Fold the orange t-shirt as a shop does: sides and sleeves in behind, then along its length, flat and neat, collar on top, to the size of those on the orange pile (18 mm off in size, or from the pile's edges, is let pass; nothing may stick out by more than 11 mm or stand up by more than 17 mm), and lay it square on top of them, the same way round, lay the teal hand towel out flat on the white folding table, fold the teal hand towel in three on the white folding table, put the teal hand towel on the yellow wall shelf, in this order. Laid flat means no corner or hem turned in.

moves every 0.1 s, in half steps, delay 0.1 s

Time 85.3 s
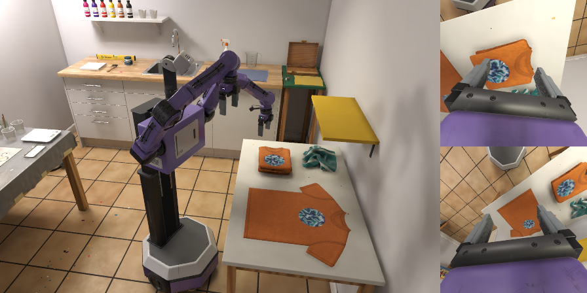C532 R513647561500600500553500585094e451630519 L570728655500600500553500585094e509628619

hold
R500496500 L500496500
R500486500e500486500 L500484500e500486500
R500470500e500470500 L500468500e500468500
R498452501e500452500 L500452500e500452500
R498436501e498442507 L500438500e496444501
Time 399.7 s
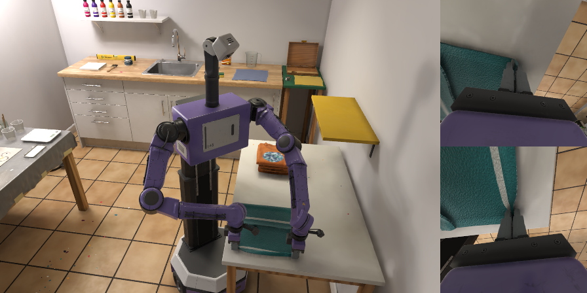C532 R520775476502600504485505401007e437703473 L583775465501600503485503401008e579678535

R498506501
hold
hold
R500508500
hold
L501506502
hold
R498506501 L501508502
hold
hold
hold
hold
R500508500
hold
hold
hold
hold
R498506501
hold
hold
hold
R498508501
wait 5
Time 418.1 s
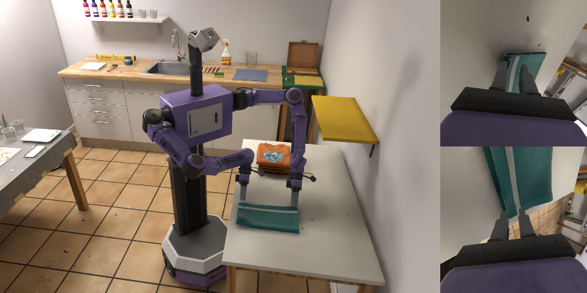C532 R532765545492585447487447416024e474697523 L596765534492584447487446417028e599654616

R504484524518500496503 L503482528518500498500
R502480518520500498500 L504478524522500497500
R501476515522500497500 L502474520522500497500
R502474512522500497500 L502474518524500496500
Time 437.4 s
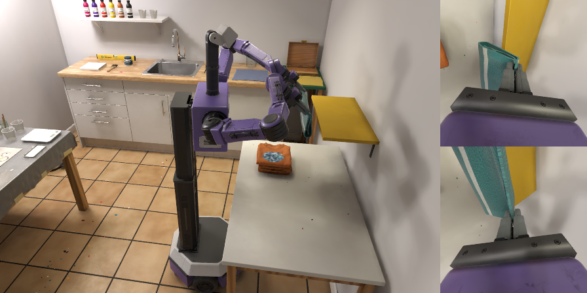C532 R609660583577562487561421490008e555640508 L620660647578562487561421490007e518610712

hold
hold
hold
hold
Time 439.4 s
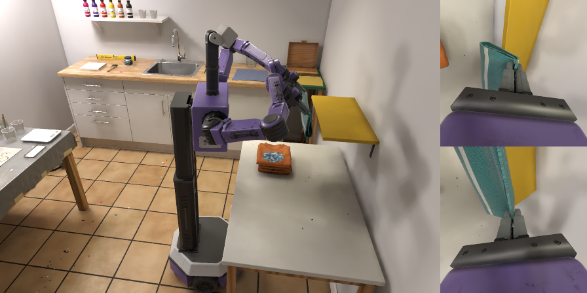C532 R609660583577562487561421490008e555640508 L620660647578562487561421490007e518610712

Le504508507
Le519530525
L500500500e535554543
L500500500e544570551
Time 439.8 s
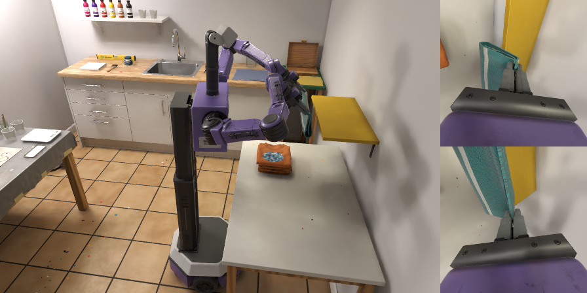C532 R609660583577562487561421490008e555640508 L620660647578562487561421490007e519611713

Le546576550
Le545578542
Le543576536
Le539574529
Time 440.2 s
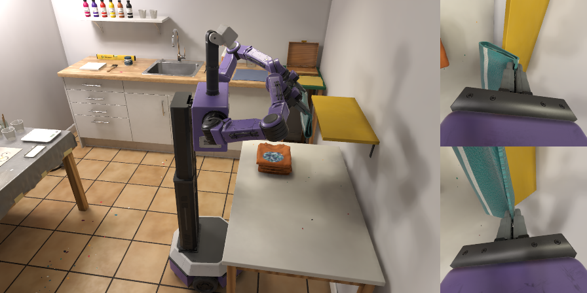C532 R609660583577562487561421490008e555640508 L620660647577562487561422490007e527622721

Le537570524
Le533566519
hold
hold
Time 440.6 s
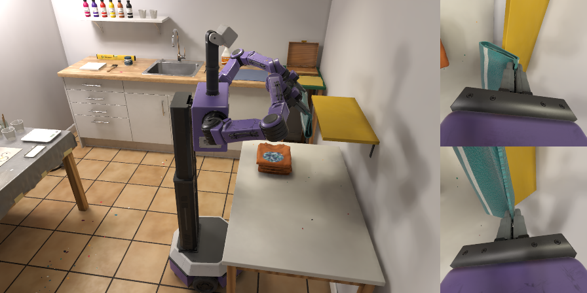C532 R609660583577562487561421490008e555640508 L620660647577562487561421490007e533634725

L500498500
hold
hold
hold
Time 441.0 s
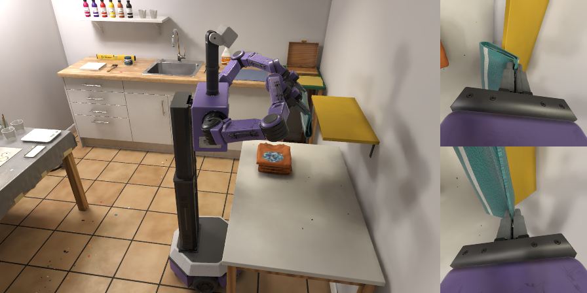C532 R609660583577562487561421490008e555640508 L620660647578562487561421490007e534636725

hold
hold
hold
hold
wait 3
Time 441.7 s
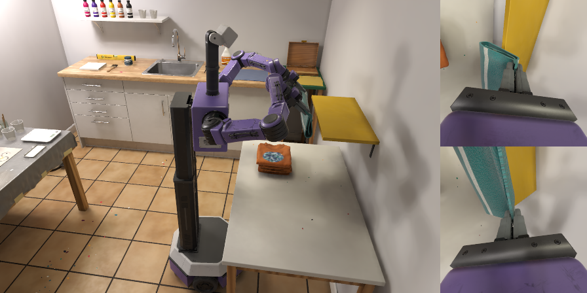C532 R609660583577562487561421490008e555640508 L620660647578562487561421490007e534636725

R502494499 L501494502
R503488501 L503488501
R506476500499498498500 L505476503499498498500e504500499
R509466501 L507468502
R517456501499498496500 L513458502499498496500
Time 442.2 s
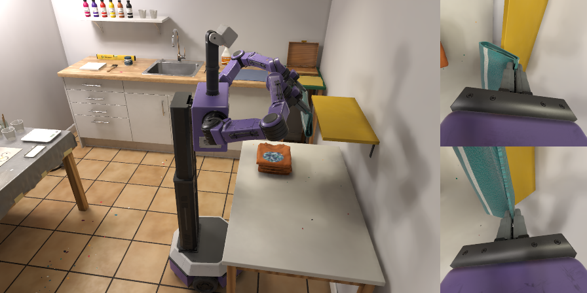C532 R609659583578562487561421490008e555639508 L620658647578562487561421490007e534636725

R523450501499498496500 L520450502
R536448501499498496500 L532446502501498496500
R546448500499498496500 L543448503499498496500
R559456500499498496500 L555456501
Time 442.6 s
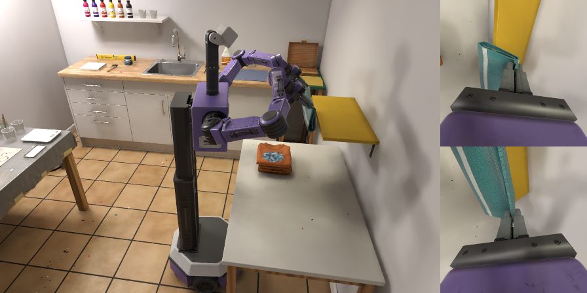C532 R613651583579560487559420491008e555637509 L623651647579560487560420491007e535634723

R569464499 L567464499499500496500
R579474498 L577474498
R587482495e521516525 L587482497e543494463
R592490493 L592490498e547498457
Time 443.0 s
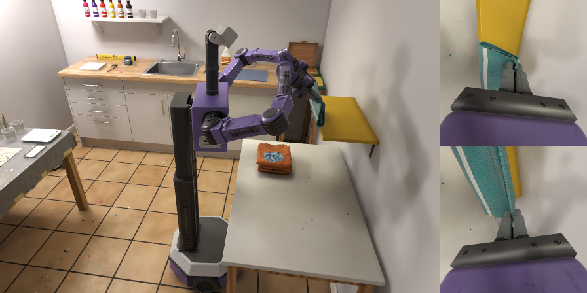C532 R623645583580559488559419491008e556636513 L633645647580559487559419491007e540631719

R595496495 L596494496e550502454
R597500494 L597500496500498500500e549502450
R597502494500500500500 L597502496e552504445
R597502494 L597502496
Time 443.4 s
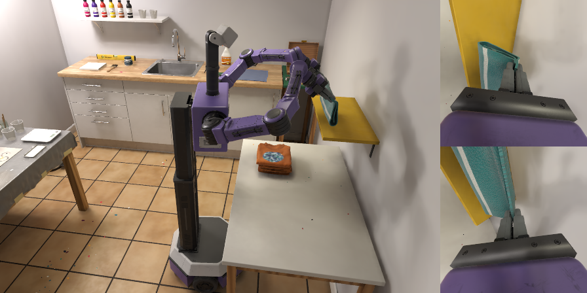C532 R638643582579559488559420491008e560639518 L648643646579559487559420491007e547631712

R599504493 L597502496
R597504494500498500500 L597504496500500500500
R595508495 L596506496
R589510494 L589510494500500500500
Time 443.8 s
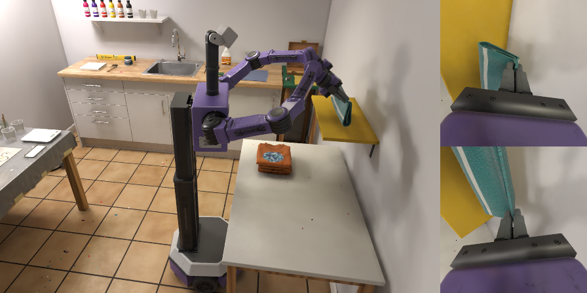C532 R654644581579560488559420491008e564641526 L664644646579560488559420491007e556631702

R580514493499500503500 L578514496501498502500
R567520493 L566520496
R553526495499500504500 L554526497501498504500
R535530497500500506500 L535530499500500506500
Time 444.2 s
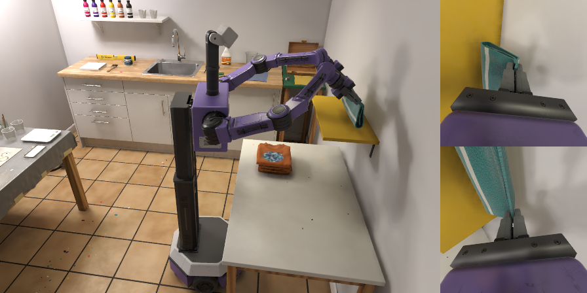C532 R668646580578561488561421491008e566643535 L677646645578561488561421491007e563634690

R518532498501500508500 L519532500501500510500
R500532500502500512500 L501532502502500512500e511516488
R486532502502500514500 L486532502502500514500e504512501
R472532503503500516500 L472530505503500516500e499506515
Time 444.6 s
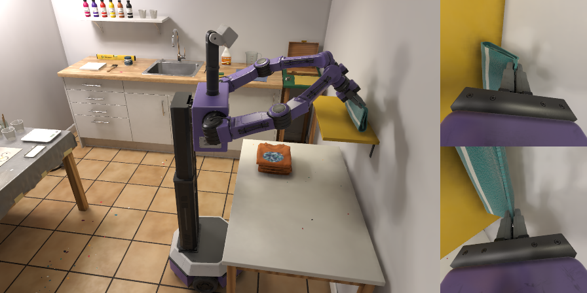C532 R672651580575565488564424490008e567644540 L682651644575565488564424490007e566637683

R461530504501500516500 L460530507504500518500e493500523
R454530507502500518500 L454530508502500518500
R449530506502500520500 L450530508502500520500
R450534508503500522500 L450534508503498522500
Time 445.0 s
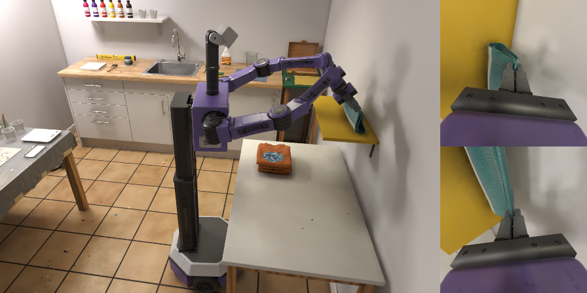C532 R667656581569571489570430489008e567645538 L677656645570571489570430489007e565637687

R452536507503500522500 L450536508503500522500
R456540506503500522500 L454540507503500522500
R458542505503500522500 L456542508503500522500
R459544505503500522500e503516491 L460544507503500522500
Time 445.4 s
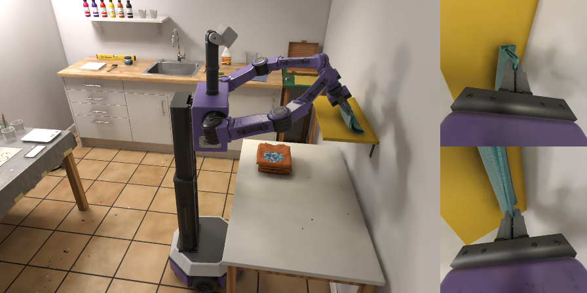C532 R659662582561579490578438488008e567645534 L669662646561579490578438488007e564637691

R461544504503500522500 L462546506505500522500
R466546505503500522500 L466546505503500522500
R470546504503500522500 L468546506503500522500e507514502
R472546505505500522500 L474544504503500522500
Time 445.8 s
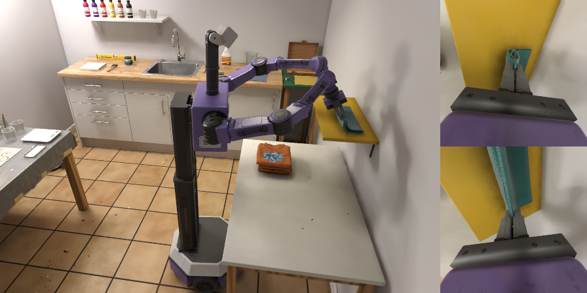C532 R653669583551585492585448487008e567648532 L663669647551585492584448487007e563637693

R476544504504500520500 L477544505504500520500
R480542502504500518500 L480542502504500518500
R484538501503500516500 L484538503503500516500
R487532500502500512500 L488532502502500512500
